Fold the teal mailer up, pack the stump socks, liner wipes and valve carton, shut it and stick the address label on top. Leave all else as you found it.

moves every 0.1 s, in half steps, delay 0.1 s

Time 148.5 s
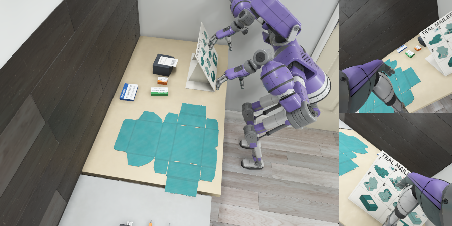C549 R581734571500600500401500512096t515488623i521606624m504606625r487607622e611691644 L580726483500600500599500488096t515512623i521394624m504394625r487393622e642712425

hold
R500496500 L500496500
R500488500e494506499 L500488500e504486499
R502478500e490506498 L502478500e506474499
R500468500e492496497 L500468500e512456500
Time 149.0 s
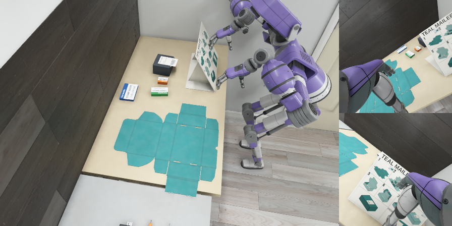C549 R581731571500600500401500512096t515488623i521606624m504606625r487607622e610691644 L580723483500600500599500488096t515512623i521394624m504394625r487393622e643708425

R500458500e493490495 L500458500e524434500
R500454500500500502500e495484495 L500454500500500502500e526430501
R500458500e499478496 L500456500e518438501
R500458500e499474496 L500458500e514444502
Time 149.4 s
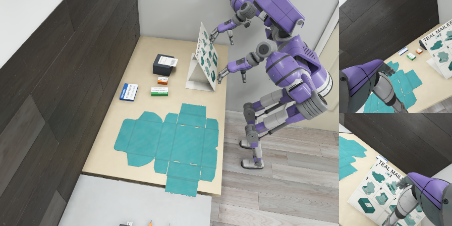C549 R581722571499600500401499512096t515488623i521606624m504606625r487607622e609688643 L580713483499600500599501488096t515512623i521394624m504394625r487393622e648693425

R500460500e501472496 L500460500e512448502
R500466500e501474496 L500464500e510454502
R500466498e501474496 L500464500e510454502
R500464500e501474496 L500464500e510456502
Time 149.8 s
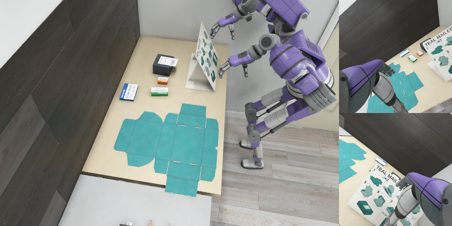C549 R581713571499600500401499512096t515488623i521606624m504606625r487607622e609682642 L580705483500600500599500488096t515512623i521394624m504394625r487393622e650682425

R500466500e503474496 L500466500e510456500
R502466500e502472498 L502466500e510456500
R502462500e505470497 L502464500e510452500
R500460500e507468497 L500460500e512446502
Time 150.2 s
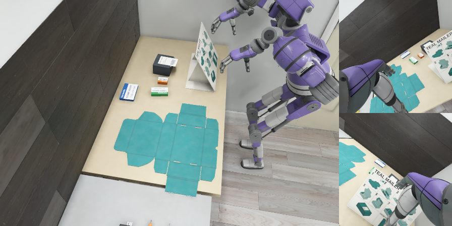C549 R582705571499600500401499512096t515488623i521606624m504606625r487607622e610675642 L581697483500600500599500488096t515512623i521394624m504394625r487393622e653672426

R500462500502500502500e507468497 L500460500502500502500e512448502
R500460500e509466497 L500458500e514444502
R500456500e511464498 L500458500e514438502
R500458500e513466498 L502458500e513436504
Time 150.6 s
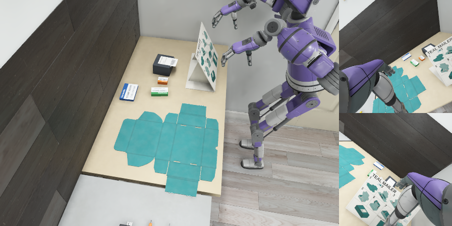C549 R581696571498600500401498512096t515488623i521606624m504606625r487607622e612668641 L581687483499600501599501488096t515512623i521394624m504394625r487393622e656659426

R502458500e514466499 L502458500e513434504
R502458500e517466497 L500458500e515430505
R500456500e521464498 L500456500e517424507
R498462500e521470496 L500462500e515424509
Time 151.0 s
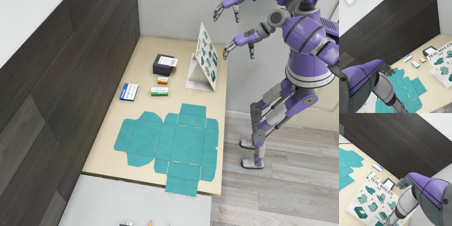C549 R582686571498600500401498512096t515488623i521606624m504606625r487607622e616660640 L581678483499600501599502488096t515512623i521394624m504394625r487393622e659643428

R498472500e525476496 L498472500e512428510
R498482500498500498500e523484496 L496482499500500498500e510436510
R498498500e511504496 Le503462509
R498506502e499516496 L496502501498500498500
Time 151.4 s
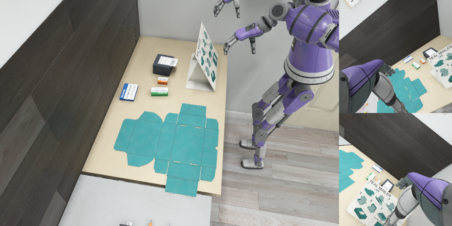C549 R581682571500600500401500512096t515488623i521606624m504606625r487607622e620657639 L580674483500600500599500488096t515512623i521394624m504394625r487393622e661630430

R498502500500500500500e496510497
R500496500 L500496500
hold
hold
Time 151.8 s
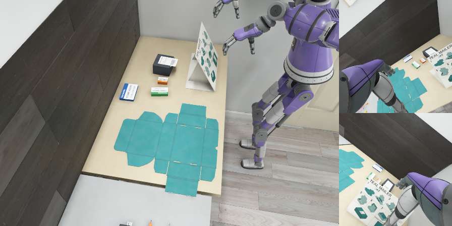C549 R581683571500600500401500512096t515488623i521606624m504606625r487607622e620658639 L580674483501600500599499488096t515512623i521394624m504394625r487393622e661629430

hold
R500498500500500500500 B500502500
B501504500
B502507500
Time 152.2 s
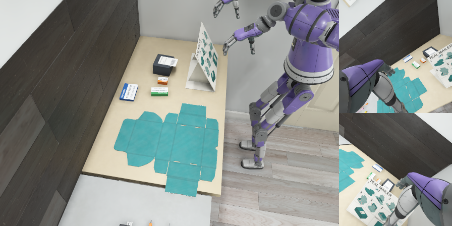C549 R581683570500600500401500512096t515488623i521606624m504606625r487607622e619658638 L580674483500600500599500488096t515512623i521394624m504394625r487393622e660629429

B503510499
B503512499
B504514499
B504516499
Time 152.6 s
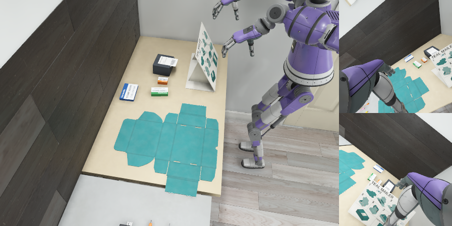C549 R579683566500600500401500512096t515488623i521606624m504606625r487607622e618658633 L578674478500600500599500488096t515512623i521394624m504394625r487393622e658629425

B505519499
B505522499
B506523499
B507525499
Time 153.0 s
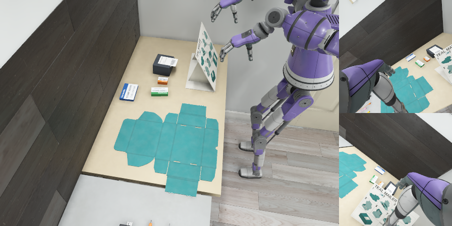C549 R576683557500600500401500512096t515488623i521606624m504606625r487607622e615658625 L574674469500600500599500488096t515512623i521394624m504394625r487393622e655629416

B507527499
B507529498
B508531498
R500498498 B509532498
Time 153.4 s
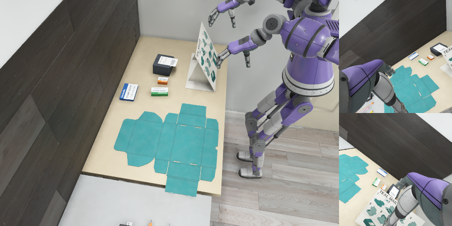C549 R571683546500600500401500513096t515488623i521606624m504606625r487607622e610658613 L569674458500600500599500487096t515512623i521394624m504394625r487393622e649629404

B509534498
B509535498
B509535498
B509536498
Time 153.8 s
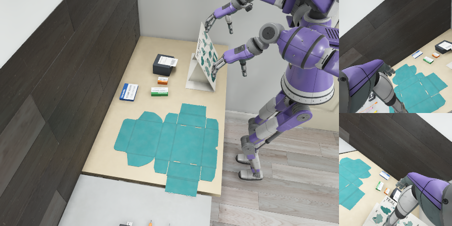C549 R565682531500600500401500513096t515488623i521606624m504606625r487607622e605658599 L562674444500600500599500487096t515512623i521394624m504394625r487393622e642629390

B510538498
B510539498
B510540498
B510540498
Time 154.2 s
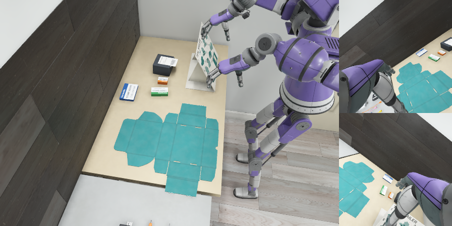C549 R559682516500600500401500514096t515488623i521606624m504606625r487607622e599658583 L555674428500600500599500486096t515512623i521394624m504394625r487393622e635629373

B510539498
B510539498
B511540498
B510539498
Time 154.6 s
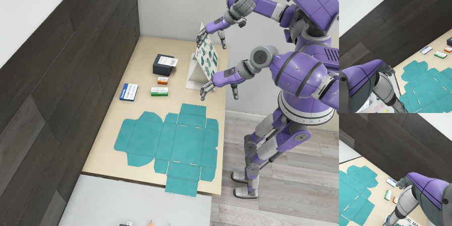C549 R552682500500600500401500515096t515488623i521606624m504606625r487607622e592658567 L548674412500600500599500485096t515512623i521394624m504394625r487393622e627629357

B510538498
B510538498
B510537498
B509537498
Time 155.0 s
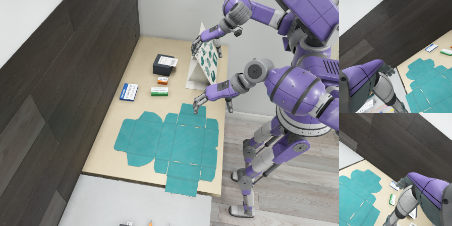C549 R545682485500600500401500515096t515488623i521606624m504606625r487607622e586658551 L541674397500600500599500485096t515512623i521394624m504394625r487393622e620629341

B509536498
B509535498
B509533498
B508532499
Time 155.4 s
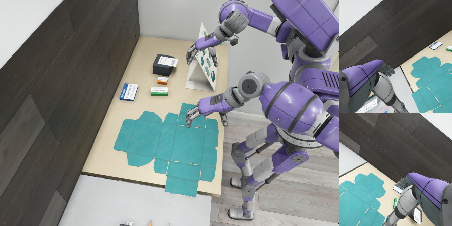C549 R539682471500600500401500516096t515488623i521606624m504606625r487607622e580658537 L534674383500600500599500484096t515512623i521394624m504394625r487393622e613629327

B508531499
B507528498
B507526498
B506524499
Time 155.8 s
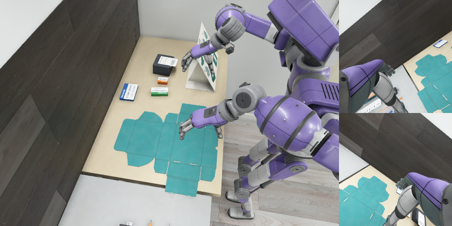C549 R534682459500600500401500516096t515488623i521606624m504606625r487607622e576658525 L529674371500600500599500484096t515512623i521394624m504394625r487393622e607629315

B506523499
B505520499
B505518499
B504516499
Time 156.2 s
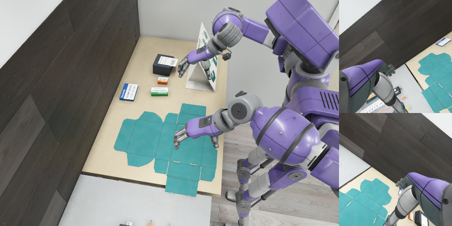C549 R530682450500600500401500517096t515488623i521606624m504606625r487607622e572658517 L525674363500600500599500483096t515512623i521394624m504394625r487393622e603629306

B504514499
B503511499
B502509500
B502507500
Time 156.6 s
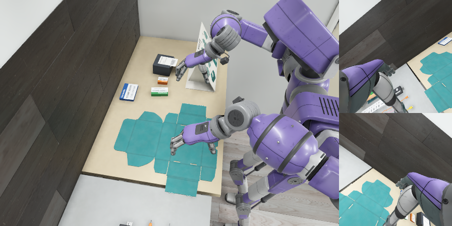C549 R528682446500600500401500517096t515488623i521606624m504606625r487607622e570658512 L522674358500600500599500483096t515512623i521394624m504394625r487393622e601629301

hold
hold
hold
hold
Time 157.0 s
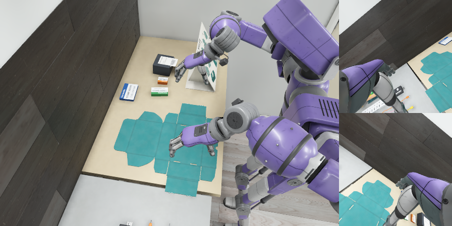C549 R528682446500600500401500517096t515488623i521606624m504606625r487607622e570658511 L522674358500600500599500483096t515512623i521394624m504394625r487393622e600629301

hold
hold
hold
hold
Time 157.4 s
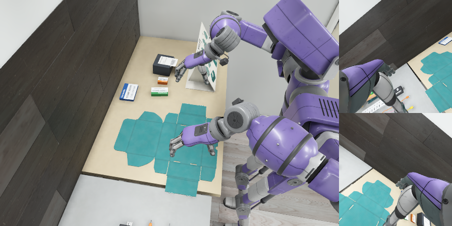C549 R528682445500600500401500517096t515488623i521606624m504606625r487607622e570658511 L522674358500600500599500483096t515512623i521394624m504394625r487393622e600629301

E497500
E480503
E456508
E437511
E437511
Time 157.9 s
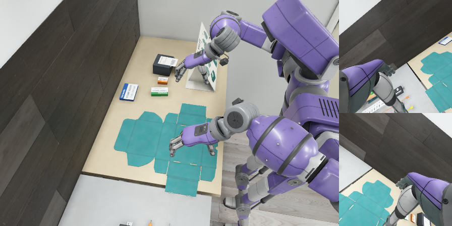C549 R528682445500600500401500517096t515488623i521606624m504606625r487607622e570658511 L522674358500600500599500483096t515512623i521394624m504394625r487393622e600629301

E457507
hold
hold
hold
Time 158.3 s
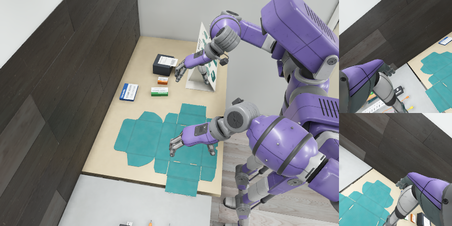C549 R528682445500600500401500517096t515488623i521606624m504606625r487607622e570658511 L522674358500600500599500483096t515512623i521394624m504394625r487393622e600629301

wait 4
Ri499500500m500491500r500498500
Ri497500500m500470494r500475500
Ri495500500m501448474r501445484
Ri495500500m502451454r502442458
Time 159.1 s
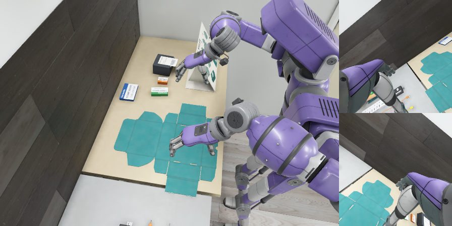C549 R528682445500600500401500517091t515488623i519606624m504583622r487589622e570658511 L522674358500600500599500483096t515512623i521394624m504394625r487393622e600629301

Rm502472458r502464447
Rr501490466
Rr501499486
Rr501500495
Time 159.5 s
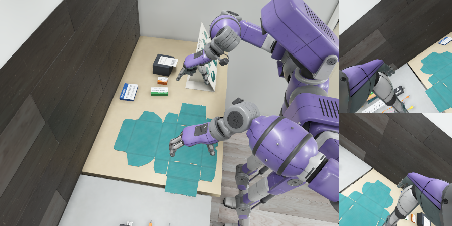C549 R528682445500600500401500517072t515488623i515605624m506544575r489541570e570658511 L522674358500600500599500483096t515512623i521394624m504394625r487393622e600629301

hold
hold
hold
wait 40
L499506494
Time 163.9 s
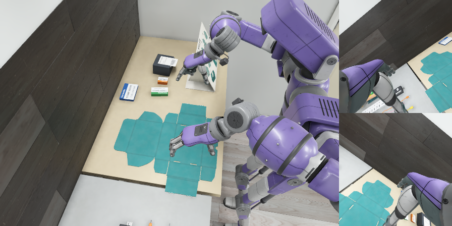C549 R528682445500600500401500517072t515488623i515605624m506544575r490540566e570658511 L522674358500600500599500483096t515512623i521394624m504394625r487393622e600629301

L495516483502498498500
L491528471505494495500
L490540463507492493500
L489556457507492491500
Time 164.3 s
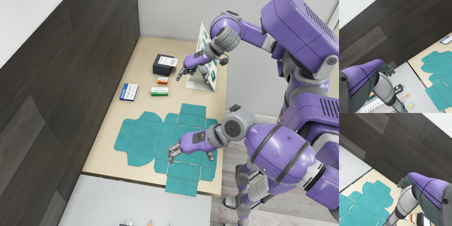C549 R528682445500600500401500517072t515488623i515605624m506544575r490540566e570658511 L521679352504600503599497487096t515512623i521394624m504394625r487393622e600636298

L487572458508494490500
L485588462510494490500
L483602472510496488500e485590486
L480612491510498490500e473602495
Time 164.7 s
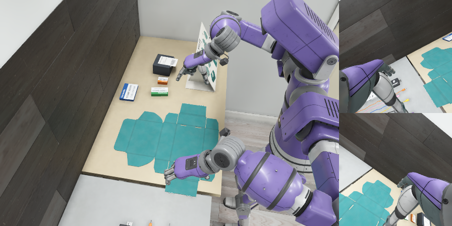C549 R528682445500600500401500517072t515488623i515605624m506544575r490540566e570658511 L518698345512599511599489490096t515512623i521394624m504394625r487393622e598653294

L476620514511502492500e467610506
L471622542509506494500e460614515
L467616569508510497500e446606530
L467608593504514501500e440600543
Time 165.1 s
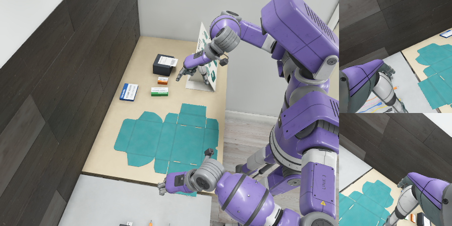C549 R528682445500600500401500517072t515488623i515605624m506544575r490540566e569658511 L512725353517597518598485485096t515512623i521394624m504394625r487393622e589677297

L471600613503520504500e437592556
L476588630499524506500e432580567
L482574639497528509500e431564573
L488558644496530511500e434550578
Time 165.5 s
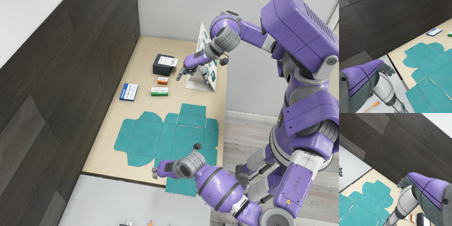C549 R528682445500600500401500517072t515488623i515605624m506544575r490540566e569658511 L506745381518597515594488467096t515512623i521394624m504394625r487393622e574695312

L496544641492530514500e439538580
L503532633493530516500e443526579
L506522615493528516500e453516569
L508514602493526516500e460510564
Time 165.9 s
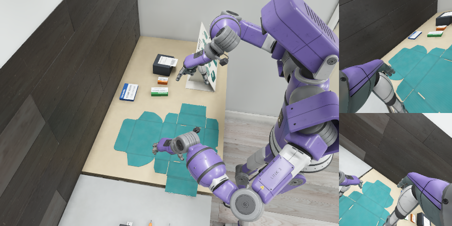C549 R528682445500600500401500517072t515488623i515605624m506544575r490540566e570658511 L506752409510599505585495447096t515512623i521394624m504394625r487393622e561701329

L508510584495522515500e467506554
L507506564496518513500e477502541
L506502544495512509500e483500529
L502500524497506505500
